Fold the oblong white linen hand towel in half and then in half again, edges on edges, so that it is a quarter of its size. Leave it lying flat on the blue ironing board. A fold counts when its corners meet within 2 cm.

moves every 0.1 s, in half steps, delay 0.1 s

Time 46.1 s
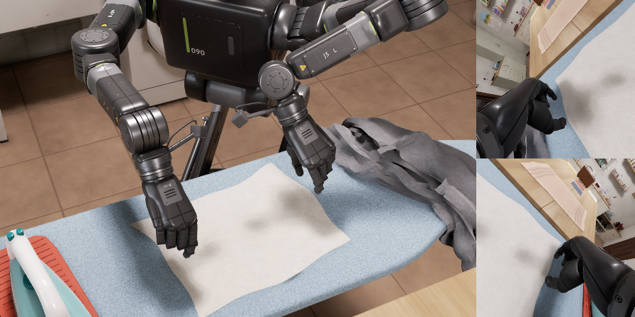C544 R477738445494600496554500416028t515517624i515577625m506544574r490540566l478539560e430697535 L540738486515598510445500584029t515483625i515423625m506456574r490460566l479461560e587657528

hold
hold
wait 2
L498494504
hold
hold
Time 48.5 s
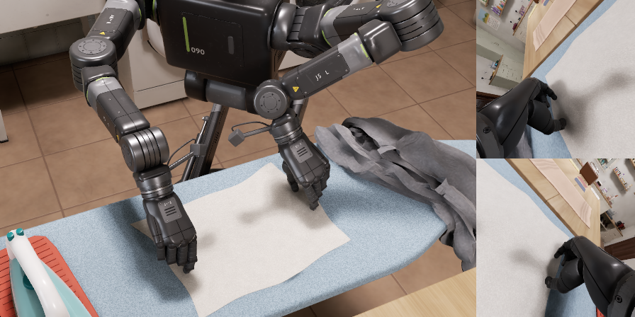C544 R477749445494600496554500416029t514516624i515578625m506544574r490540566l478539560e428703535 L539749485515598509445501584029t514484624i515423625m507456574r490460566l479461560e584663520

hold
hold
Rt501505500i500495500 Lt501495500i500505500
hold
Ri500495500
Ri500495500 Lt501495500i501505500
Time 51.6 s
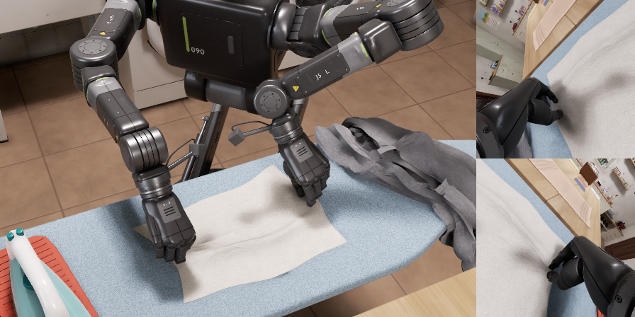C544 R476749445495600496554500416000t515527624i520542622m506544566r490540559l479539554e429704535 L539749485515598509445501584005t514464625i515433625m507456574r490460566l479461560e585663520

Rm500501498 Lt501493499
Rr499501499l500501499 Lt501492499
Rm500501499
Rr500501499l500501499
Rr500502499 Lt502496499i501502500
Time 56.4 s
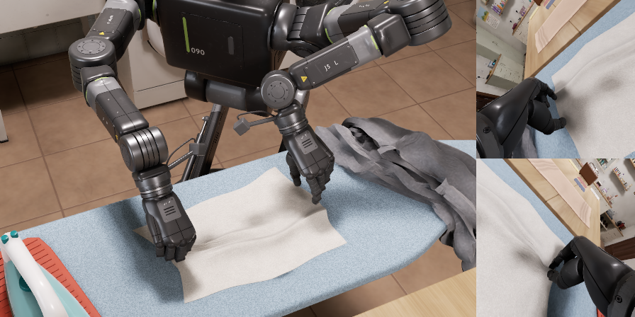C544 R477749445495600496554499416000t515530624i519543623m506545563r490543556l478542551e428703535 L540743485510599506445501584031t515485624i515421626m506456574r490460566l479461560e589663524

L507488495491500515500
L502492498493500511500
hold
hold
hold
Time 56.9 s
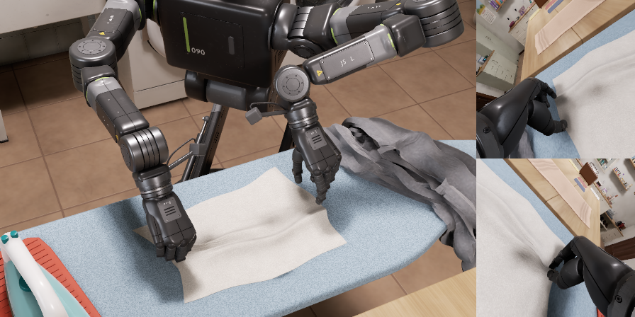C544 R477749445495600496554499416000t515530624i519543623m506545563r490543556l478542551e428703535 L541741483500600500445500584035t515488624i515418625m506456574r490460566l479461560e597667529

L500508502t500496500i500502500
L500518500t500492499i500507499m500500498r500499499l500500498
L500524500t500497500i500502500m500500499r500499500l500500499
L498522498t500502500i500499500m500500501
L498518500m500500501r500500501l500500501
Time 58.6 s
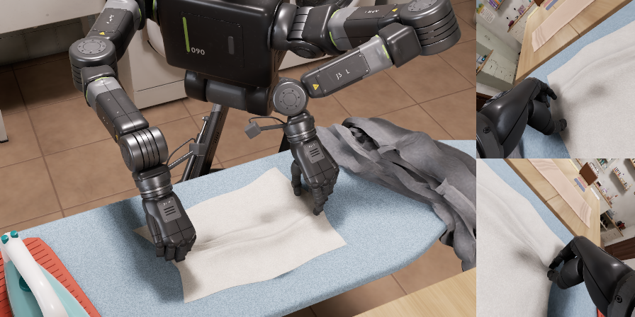C544 R477749445495600496554499416000t515530624i519543623m506545563r490543556l478542551e428703535 L540749482500600500445500584031t515485624i515422625m506456574r490459566l478461560e595669525

Lt500495500i500505500
Lt500499500
L500504504t501500500i501505500
Li501506500
hold
Li500506500
Lt501496500i501504500
Lt501492499i501509498m500500498r500500498l501500498
Lt501488498i501513497m500500497r500500497
Lm500500497r500500497l501500497
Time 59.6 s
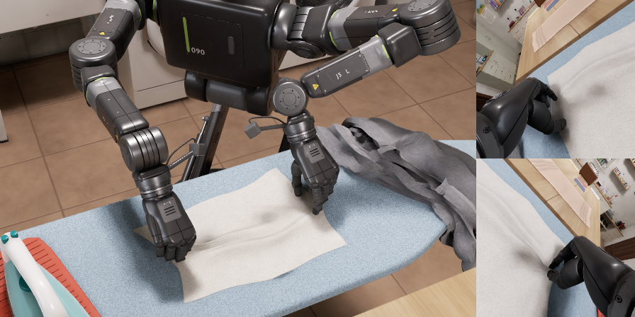C544 R477749445495600496554499416000t515530624i519543623m506545563r490543556l478542551e428703535 L541749482500600499445501584027t515484624i515426626m506456574r490459566l479461559e595669525

Lt501490499m500500497r500500497
Lt501492499i501504500m500500497r500500497l500500498
Lt501492499m500500497r500500497l500500498
Lt501492499i500503500m500500497r500500497l500500498
Li500503500m500500497r500500497l500499498
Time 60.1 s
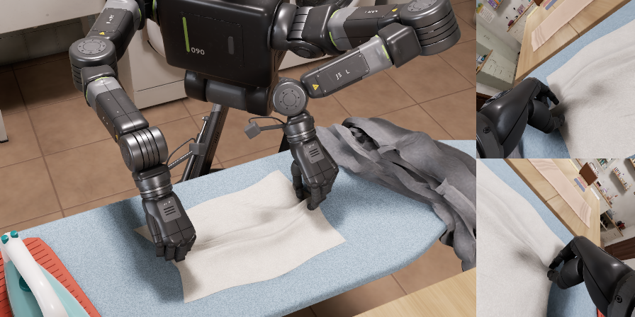C544 R477749445495600496554499416000t515530624i519543623m506545563r490543556l478542551e428703535 L540750482500600500446500584012t515475623i517439624m506457568r490460561l479460555e595669525

Lt500494499i500504499m500500497l500499498
Lt500494499i500504499r500499498l500499498
Lt500494499m500499498r500499498l500499498
Li500502500
Li500502500m500499499r500499499l500499499
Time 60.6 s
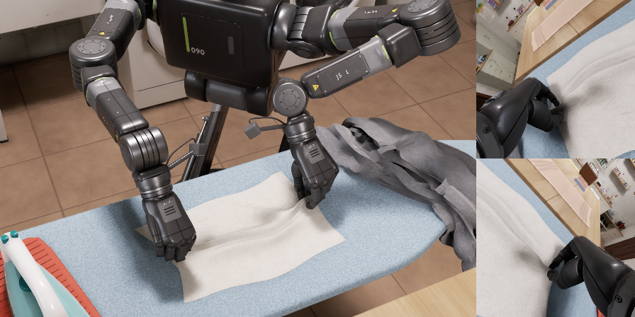C544 R477749445495600496554499416000t515530624i519543623m506545563r490543556l478542551e428703535 L540750482500600500445500584004t515469622i516443623m506456564r490459558l478459552e595669525

Lt500496500i500502500
Lt500496500i500503500r499499499
Lt500495500r499499499
Lt500494499i500503499
Li501503499
Lt500495499r500499500
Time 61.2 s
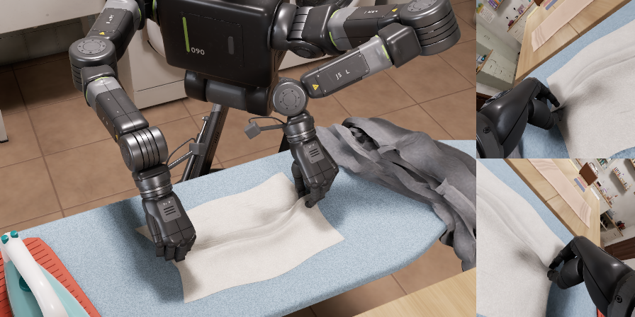C544 R476749445495600496554499416000t515530624i519543623m506545563r490543556l478542551e428703535 L540750482500600500445500584000t515466623i517447623m506455563r490458556l478458551e595669525

Li500502500
Li500502500
Lt501495499i500503500
Lt501493498i501505498
L500500502t501490497i501507497
Lt501490497i501508497
L500498502t501490497
L500496504
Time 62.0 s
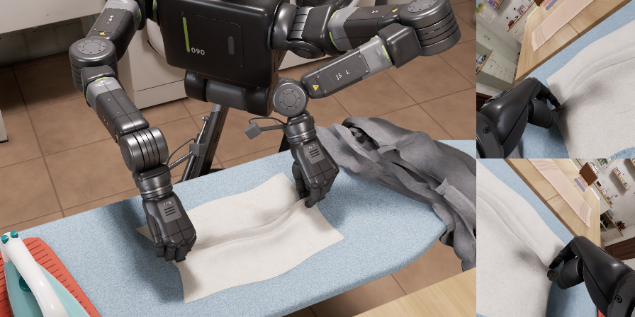C544 R477749444495600496554499416000t515530624i519543623m506545563r490543556l478542551e428703535 L540750482500600500445500584000t515463623i517448623m506455563r490457556l478458551e595669525

L500494504
Lt501490497i501508497
L498494502
hold
Li501509497
hold
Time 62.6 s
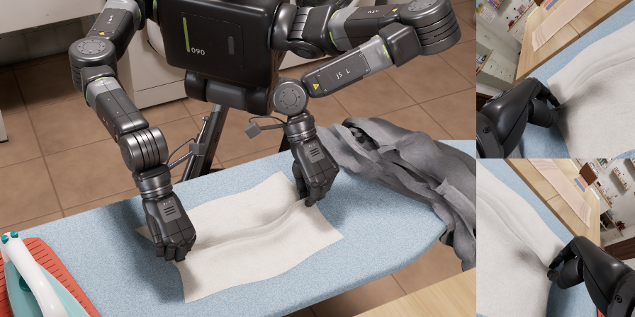C544 R477749445495600496554499416000t515530624i519543623m506545563r490543556l478542551e428703535 L540749482500600500445500584000t515463623i517448624m506455563r490457556l478458551e595669525

Li502509497
R498490504 L500490504t501489496i502509496
R498476504 L498476504
R495458508 L495456506504502502500i501509496
R491442513502502502500 L493440509508504505500
R482432520504504502500 L486430517513504507500e518494526
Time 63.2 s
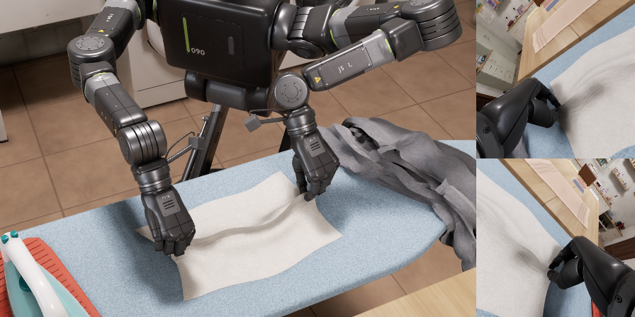C544 R476744445495600496554500416000t515530624i519543623m506545563r490543556l478542551e427701535 L540743483499600502446498584000t515463623i517449624m506455563r490457556l478458551e596667527

R473428532506506503500 L478428526519506510500
R458438542506508503500 L467436535521508512500
R447448553504508502500 L454446546517508510500
R442462563504506502500 L449460554513506507500
R440468567504504502500 L445468557510504505500
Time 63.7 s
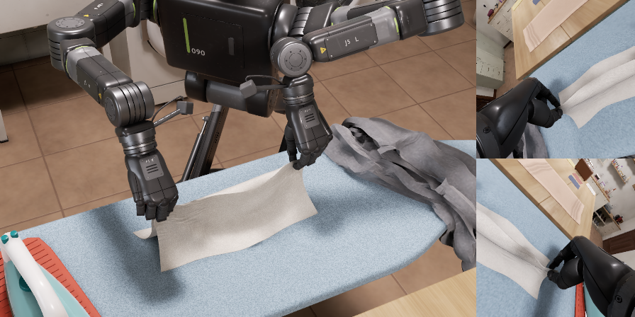C544 R467729454492600500549504413000t515530624i519543623m506545563r490543556l478542551e417692539 L532728491492598516451482586000t515463623i517449624m506455563r490457556l478458551e598664532

R440472565504504502500e426478540 L447474557510504505500
R442474565504504500500e430478542 L447476557508504505500
R442478567504504500500 L447478555508504505500
R440480569502504500500 L445478557508504505500e462472499
R440480565502504502500 L445480557508504505500e460472498
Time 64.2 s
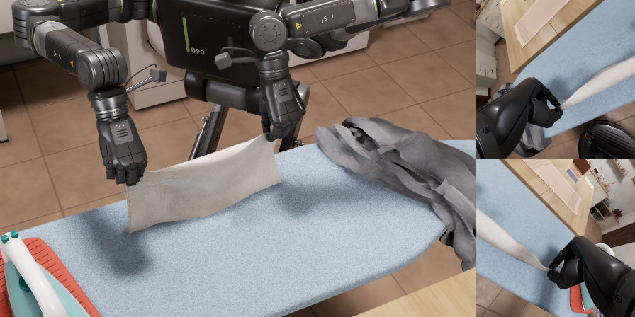C544 R453723471491600503546507411000t515530624i519543623m506545563r490543556l478542551e398687549 L519723505488597523455474586000t515463623i517449624m506455563r490457556l478458551e590655533

R442482561 L447482555506504503500e462476497
R453482554502502500500 L456484546504504502500e467488487
R462488543502502500500 L467488537504502502500e476498482
R475490528502502500500 L478492524
hold
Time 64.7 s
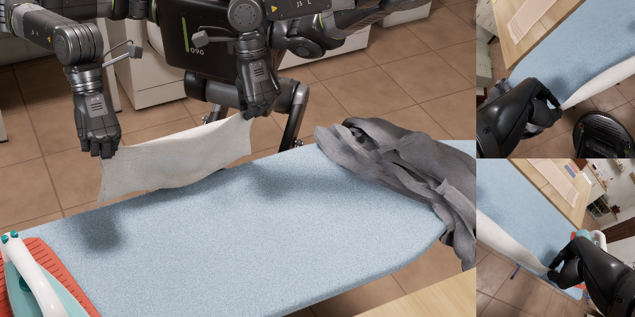C544 R440719483490599503544507410000t515530624i519543623m506545563r490543556l478542551e384686560 L508719516487595527458470586000t515463623i517449624m506455563r490457556l478458551e581650531

R497498506
R502498502
hold
hold
hold
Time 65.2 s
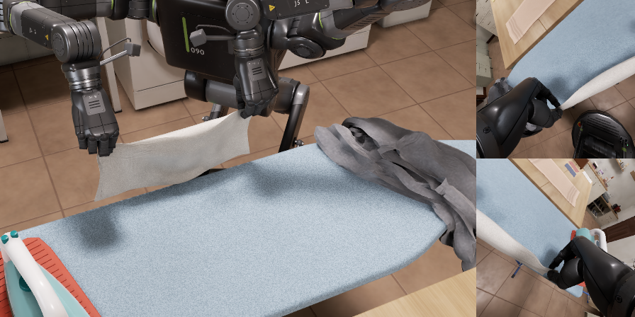C544 R440719484490599504543508410000t515530624i519543623m506545563r490543556l478542551e383686562 L507719517487595528458469585000t515463623i517449624m506455563r490457556l478458551e580650531

hold
L502498504
hold
hold
L500498502
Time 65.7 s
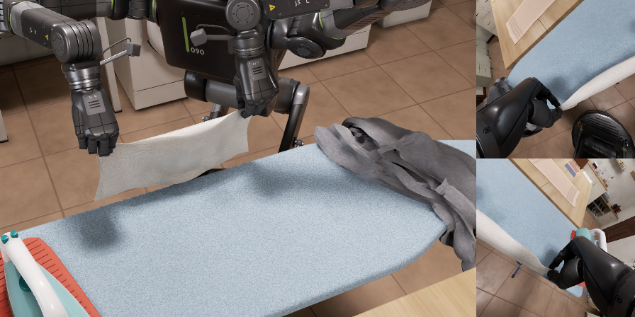C544 R440719484490599504543508410000t515530624i519543623m506545563r490543556l478542551e383686562 L507719517487595528458469585000t515463623i517449624m506455563r490457556l478458551e580650531

hold
hold
hold
hold
hold
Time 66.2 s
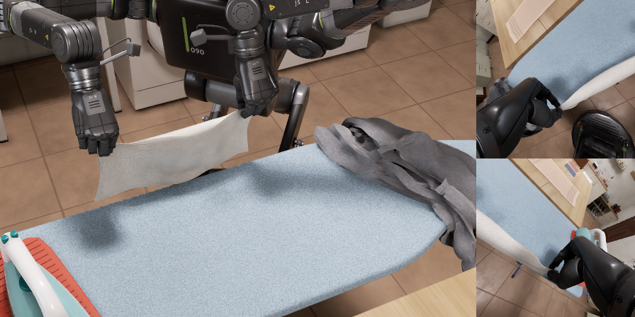C544 R440719484490599504543508410000t515530624i519543623m506545563r490543556l478542551e383686562 L507719517487595528458469585000t515463623i517449624m506455563r490457556l478458551e580650531

hold
hold
hold
R507508487 L507508487504500500500
R515518471502500500500 L515518471506500503500
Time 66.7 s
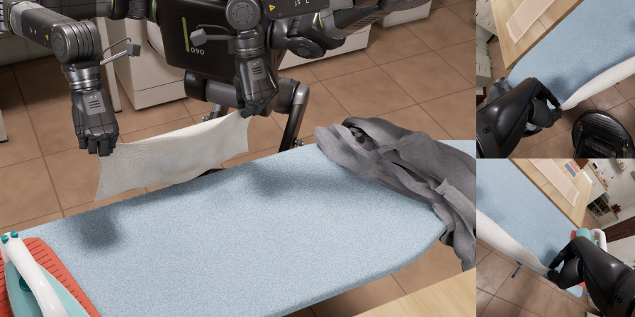C544 R440719484490599504543508410000t515530624i519543623m506545563r490543556l478542551e383686562 L507719517487595528458469585000t515463623i517449624m506455563r490457556l478458551e580650531

R522530456 L524530454508500505500
R527534450502500502500 L527536448508500505500
R527538448502500502500 L529538446510500505500
R527540448502500502500 L527540446510500505500
R525542448 L527542448508500505500e526548478
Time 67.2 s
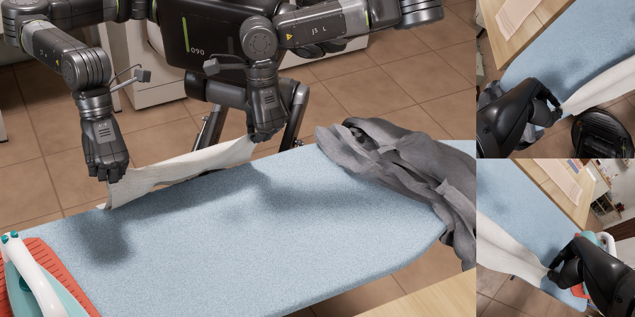C544 R445728472489599507543511410000t515530624i519543623m506545563r490543556l478542551e391689553 L513727505483592535459461583000t515463623i517449624m506455563r490457556l478458551e586658527

R527542450502500502500 L525544450508500505500
R525544450 L527546450508500505500
R524546452e553518467 L525546450508500505500
R522546452500500500500e557522467 L525544450508500503500
R523540450 L525540450506500503500
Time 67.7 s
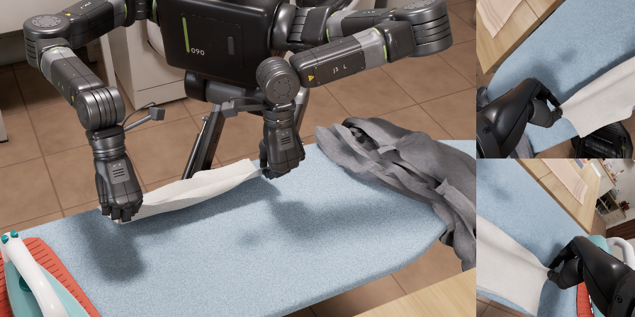C544 R452739459488599508543513411000t515530624i519543623m506545563r490543556l478542551e404695544 L519739492480588542461453579000t515463623i517449624m506455563r490457556l478458551e592669522

R522532452502500500500 L524532452504500502500
R522524454 L522524454
R519514464 L517514463
R514508473 L514508473500500500500
R507502487 L507502487
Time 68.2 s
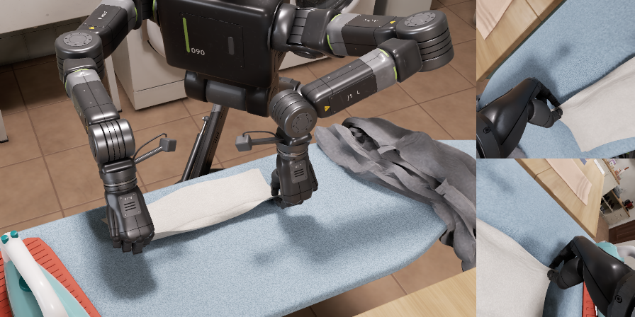C544 R458746448488599510543514411000t515530624i519543623m506545563r490543556l478542551e421700537 L525746481479587545462450578000t515463623i517449624m506455563r490457556l478458551e593674519

R502500498498500502500
hold
R498496504
hold
hold
Ri501490495
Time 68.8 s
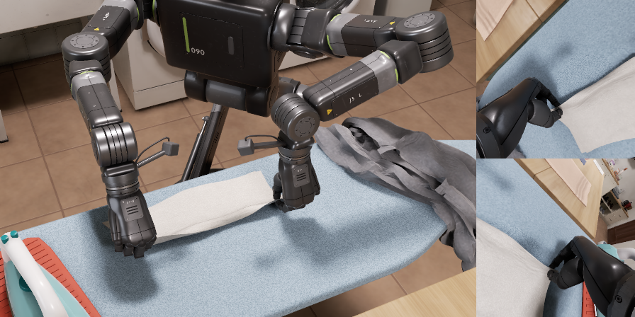C544 R458747446488599509543514411000t515530624i519543623m506545563r490543556l478542551e425701536 L526747479479587545462450578000t515463623i517449624m506455563r490457556l478458551e593675519

R498496504t501508498i500499499m500499503r500499502l500499501
R498492504t500497500i497517503m500499506r500499503l501498505
R498490504t500490501i496527503m500498508r500498508l501498507
R500486504t500488501i497528501m500499508r500499505l501499506
R500480504500498500500i499516500m500500505 L500496502
R501466508496492504500r500500502l500500502
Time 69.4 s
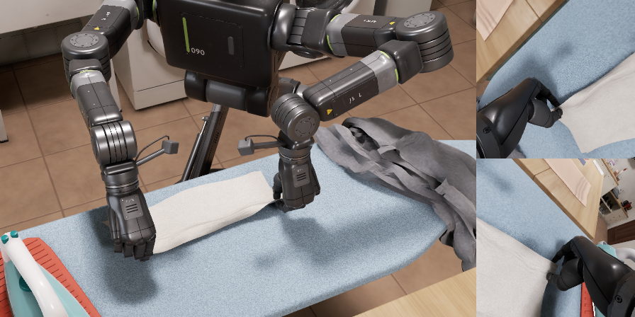C544 R458746446487599509543514411014t515524624i516564626m506543570r490541562l479539556e425700536 L526747479479587545462450578000t515463623i517449624m506455563r490457556l478458551e593675519

R505456516491484509500m500501501 L498496502
R513446531486472517500r500500502 L498494504502500500500
R524444544484464523500 L498492504
R539446556482458526500r500499501e464456519 L498492504504500502500
R552456567482456526500r500499501e468454521 L496490504504500502500
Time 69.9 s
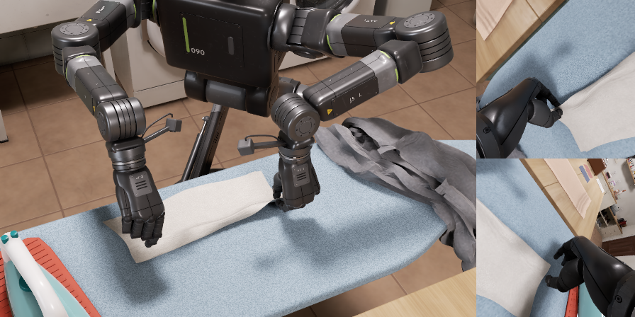C544 R460735451477597498556512418025t515519624i515575626m506544574r490541565l478539559e419694538 L526746479478586546462449577000t515463623i517449624m506455563r490457556l478458551e592674519

R561468576481454528500 L498488504506500503500
R567476580479454528500 L496486504506500503500
R571484585479452528500 L496488504506500503500
R571488585479454528500 L496486504506500503500
R571492581479454528500e509468507 L496484504508500505500
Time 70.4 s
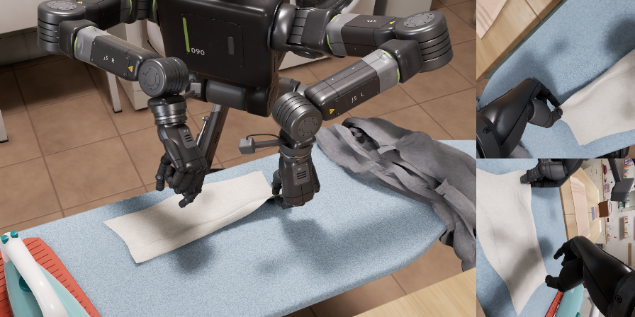C544 R475727468460586468581517444025t515519624i515575626m506544574r490540566l478539559e412684543 L525743480476583550463445575000t515463623i517449624m506455563r490457556l478458551e592674519

R573494579479454528500e520466506 L496484504508500505500
R575498577481452528500e528468503 L496484504508500505500
R576500575481454528500 L495482506508500503500e498504496
R574502571479454528500 L495480506508500503500e498506496
R574506571479454528500 L495484506510500503500e498508496
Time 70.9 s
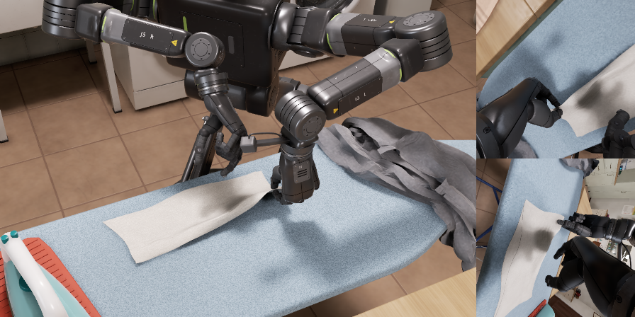C544 R494725485460567438592531475025t515519624i515575626m506544574r490540566l478539559e417676544 L524740480474579555466439571000t515463623i517449624m506455563r490457556l478458551e592674518

R572506565479454528500e545504486 L496480504510500505500e496500498
R573512561479452528500e546512484 L494480503510500505500
R567522554480454526500 L496484504508500505500
R562528546479454528500e549514486 L496484504508500503500
R551538535482456526500e534542477 L495486506506500503500
